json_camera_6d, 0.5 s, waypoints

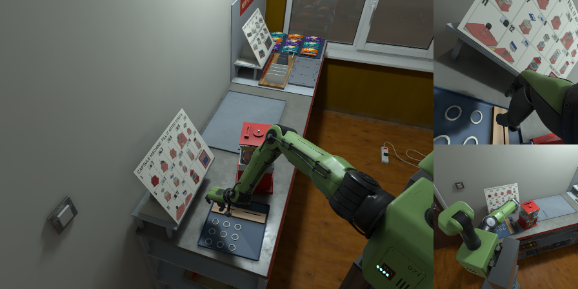R -8 272 1376, -4 61 80, -81 -49 33, 28, tips 15 17 124, 15 77 125, 6 44 75, -10 40 66. Base. Camera 1210, -2 -74 -67
{"arm": {"position": [-0.008, 0.272, 1.376], "rotation": [-0.588, 0.630, -0.507, -0.808, -0.486, 0.332], "gripper": 0.028, "thumb": [0.015, 0.017, 0.124], "index": [0.015, 0.077, 0.125], "middle": [0.006, 0.044, 0.075], "ring": [-0.010, 0.040, 0.066]}, "base": [0.000, 0.000, 0.000]}

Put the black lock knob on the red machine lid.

{"arm": {"position": [0.024, 0.238, 1.435], "rotation": [-0.526, 0.643, -0.557, -0.848, -0.345, 0.402], "gripper": 0.029, "thumb": [0.015, 0.017, 0.124], "index": [0.015, 0.077, 0.125], "middle": [0.006, 0.044, 0.075], "ring": [-0.010, 0.040, 0.066]}, "base": [0.000, 0.000, 0.000]}
